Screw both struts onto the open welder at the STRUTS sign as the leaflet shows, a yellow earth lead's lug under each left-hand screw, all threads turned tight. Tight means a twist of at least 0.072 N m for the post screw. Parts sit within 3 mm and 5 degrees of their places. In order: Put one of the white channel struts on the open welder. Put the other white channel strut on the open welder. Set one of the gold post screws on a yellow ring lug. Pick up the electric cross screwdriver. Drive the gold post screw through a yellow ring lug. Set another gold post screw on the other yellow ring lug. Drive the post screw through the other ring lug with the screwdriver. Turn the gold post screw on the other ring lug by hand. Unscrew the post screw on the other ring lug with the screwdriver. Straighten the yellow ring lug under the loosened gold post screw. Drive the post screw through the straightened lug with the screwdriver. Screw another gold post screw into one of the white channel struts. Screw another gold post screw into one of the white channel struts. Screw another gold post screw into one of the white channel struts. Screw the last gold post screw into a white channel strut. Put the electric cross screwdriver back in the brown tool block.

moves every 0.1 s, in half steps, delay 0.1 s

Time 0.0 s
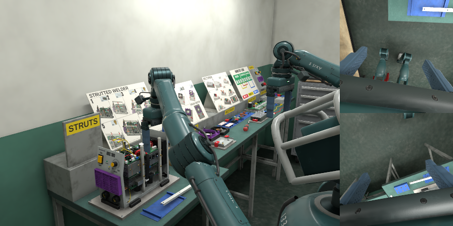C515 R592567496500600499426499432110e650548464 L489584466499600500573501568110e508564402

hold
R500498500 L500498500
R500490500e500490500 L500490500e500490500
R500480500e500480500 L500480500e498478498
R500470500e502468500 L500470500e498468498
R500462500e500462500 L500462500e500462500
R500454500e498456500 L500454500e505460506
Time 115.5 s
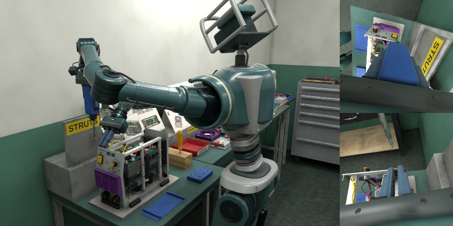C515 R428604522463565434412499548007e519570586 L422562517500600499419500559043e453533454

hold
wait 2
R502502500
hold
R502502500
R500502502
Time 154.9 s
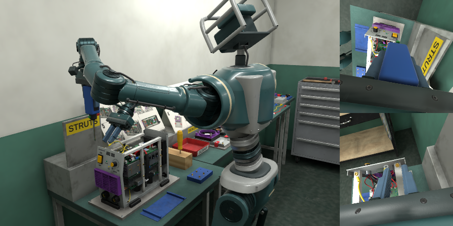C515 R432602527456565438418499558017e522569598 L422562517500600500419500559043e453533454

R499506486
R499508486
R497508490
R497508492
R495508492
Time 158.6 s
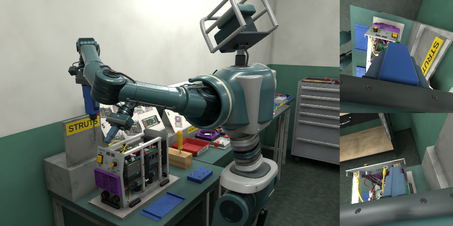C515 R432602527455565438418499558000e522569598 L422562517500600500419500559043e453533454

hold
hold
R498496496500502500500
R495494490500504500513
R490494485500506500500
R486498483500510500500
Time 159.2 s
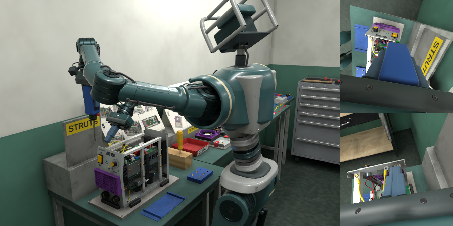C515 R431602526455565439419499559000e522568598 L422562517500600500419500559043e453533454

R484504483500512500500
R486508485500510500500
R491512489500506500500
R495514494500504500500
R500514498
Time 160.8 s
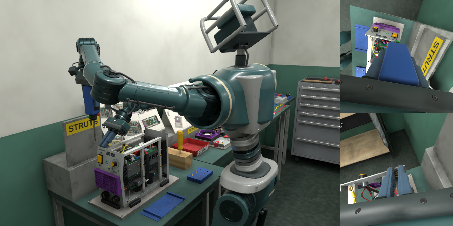C515 R428606522450565443424499566008e520569593 L422562517500600500419500559043e453533454

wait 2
R500498500
R500496500500498500500
R502496500500494500500
R502496498498488500500
R502496498498482500500
R502496500500480502500
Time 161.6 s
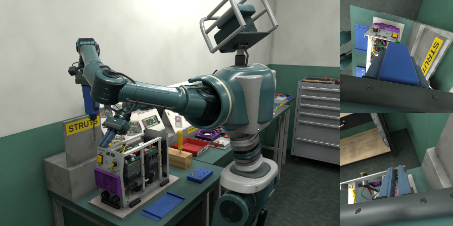C515 R428606522453565441422499562008e520569592 L422562517500600500419500559043e453533454

R502496500500482502500
R500496500500484500500
R502496500500486500500
R502496500500490502500
hold
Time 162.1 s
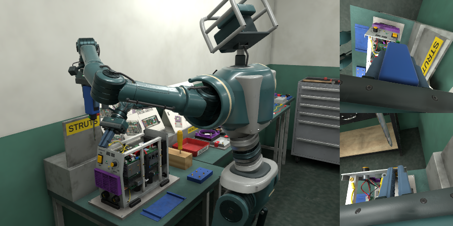C515 R428605522463565434413499549008e519569586 L422562517500600500419500559043e453533454

R500496500498500500500
hold
hold
hold
R500498500500502502510
R500498500500504502505
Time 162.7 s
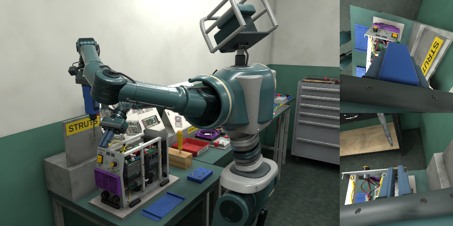C515 R428605522464565433412499547008e519569585 L422562517500600500419500559043e453533454

R502502500500502500500
hold
R500502500
R502494502
R504484504
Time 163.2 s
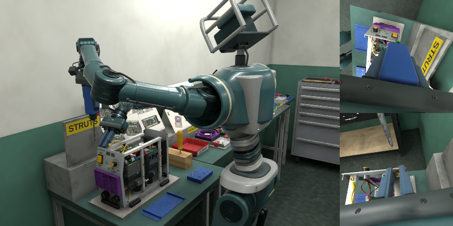C515 R428605522463565434413499548013e519570586 L422562517500600500419500559043e453533454

R507468507 L504498502500504500500
R509450511498502500540 L506498501500510500500
R517430512488504503540 L508498501500516500500
R527414511481506508540 L508498501500524500500
R537402512477508512540 L510498503500530500500
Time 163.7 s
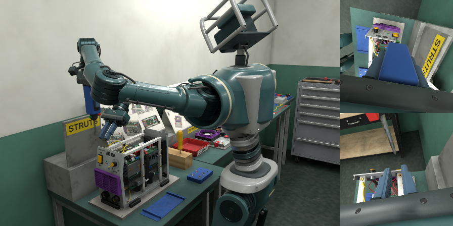C515 R430595524461563432413500550024e520566593 L423562517500600500423500564043e453533454

R541400512477510514540 L510498503500536500500
R539412510479510514540 L510498501500538500500
R533428507483508514533 L510498501500540500500
R525450506491506509500 L508498501500540500500
R517468504496502504500 L508498501500540500500
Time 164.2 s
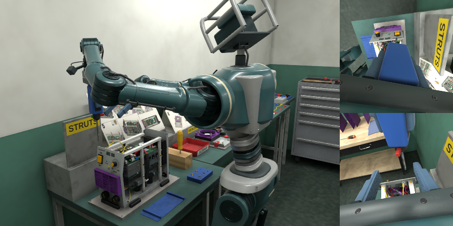C515 R440572526449544426418500557069e528564611 L426562518500600500447500585043e453534453

R510486501498500502500 L510498501500540500500
R504496500 L510498503500540500500
L510498503500540500500
L510498503500538500500e502496498
L510498501500538500500e502496498
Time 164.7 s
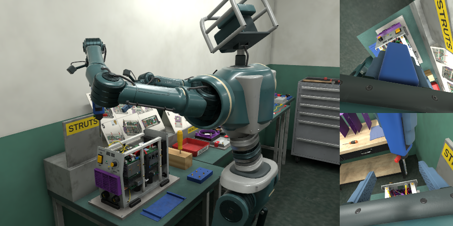C515 R442568527447541426418499558084e529563614 L428562519500600500482500598043e452535453

L508498501500540500500e500498500
L510500503500540500500
L510500503500540500500e502496498
R500500500 L510498501500540500500e506488495
L510496501500540500500e504490498
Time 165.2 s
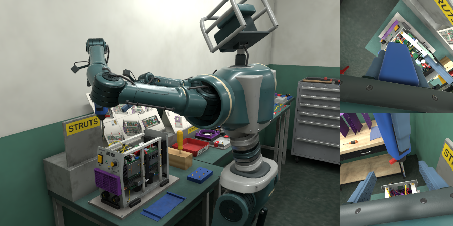C515 R442568527447541426418499558084e529563614 L431563519500600500517500598043e453534453

L510498501500538500500e502496498
L508500503500538500500
L508498501500534500500
L508498501500528500500
L508498501500518500500
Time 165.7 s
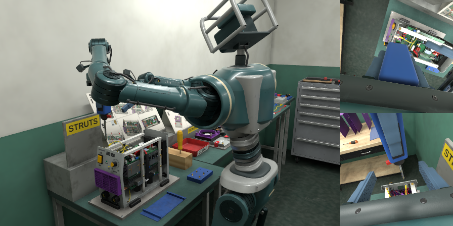C515 R442568527447541426418499558084e529563614 L433563520500600499550500587043e453533452

L506498501500512500500
L504498502
L502498502500502500500
hold
hold
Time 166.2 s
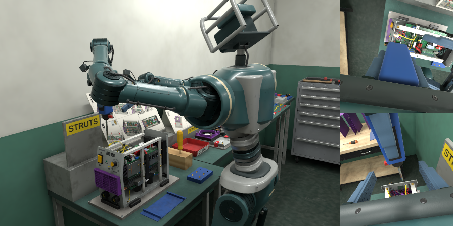C515 R442568527447541426418499558084e529563614 L434563520500600499559500581043e453534452

R493504493
R486508483
R475516470
R466522465
R468524463
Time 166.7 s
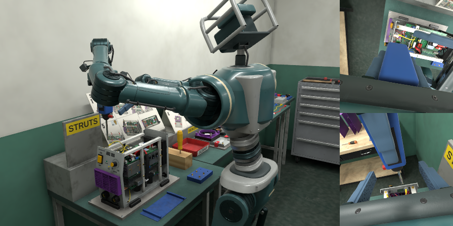C515 R438570523447541426418499558084e527564610 L434563520500600499559500581043e453534453

R473520471
R482512480
R487506487
R491504495
R492502503
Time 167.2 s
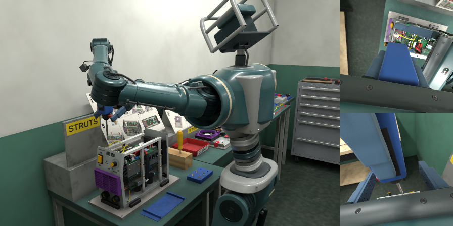C515 R433574516447541426418499558084e523565601 L434563520500600499559500581043e453534453

R493500507
R493498507
R494498505
R494500505
R494500505
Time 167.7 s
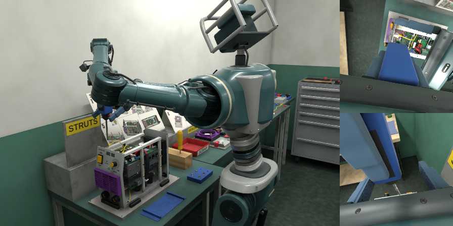C515 R431574518447541426418499557085e522566600 L434563520500600500559500581043e453534452

R494500505
hold
hold
R498500502
hold
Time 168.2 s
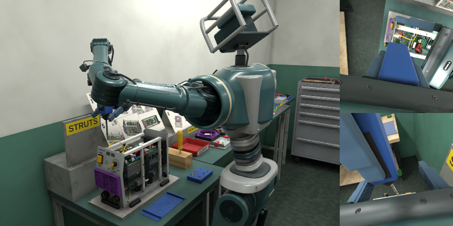C515 R430574518447541426418499558084e522566599 L434563520500600499559500581043e453534452

hold
R500498500
R498498502
hold
R498500502
hold
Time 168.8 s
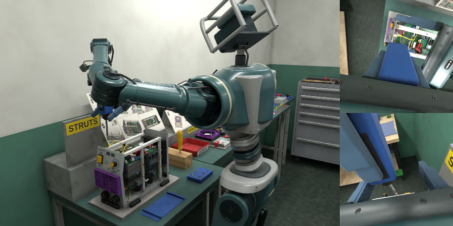C515 R430574519447541426418499558084e522566599 L434563520500600499559500581043e453534452

hold
hold
R506500497
R514498497
R518494502
R521490508
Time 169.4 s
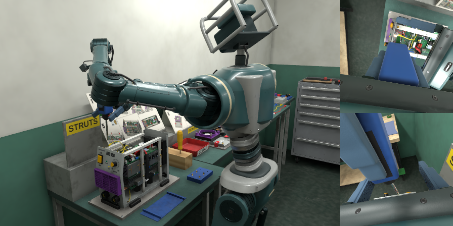C515 R431574518447541426418499558084e522566600 L434563520500600499559500581043e453534452

R517492510
R514492515
R518488520
R523482530
R525482534
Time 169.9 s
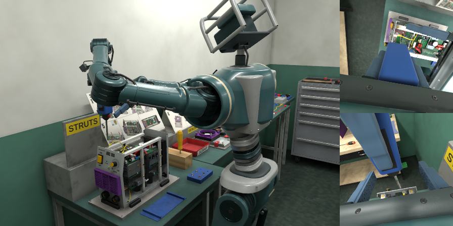C515 R436571522447541426418499558084e525565606 L434563520500600499559500581043e453534452

R523482532
R518486524 L494500505
R514490517 L487502509
L477506516
R502498502 L474510519
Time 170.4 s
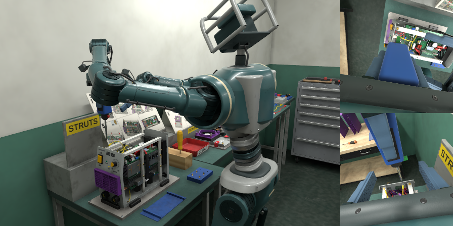C515 R441568529447541426418499558084e529564613 L432563521500600499559500581043e453534454

L477516516
L485518512
L494516505
L498514500
L500508500
